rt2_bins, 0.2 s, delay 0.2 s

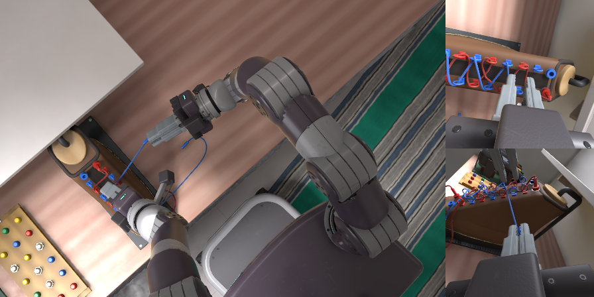R 482 -25 1042, 28 94 -20, 70 -6 71, 5. L 463 124 1063, 70 16 -69, 71 -7 70, 15. Base. Camera 258 -5 2266, 8 -9 -99, -73 -69 0

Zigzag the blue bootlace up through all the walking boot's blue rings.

0 125 153 131 143 126 143 255 130 128 127 128 128 128 215 128 128 128
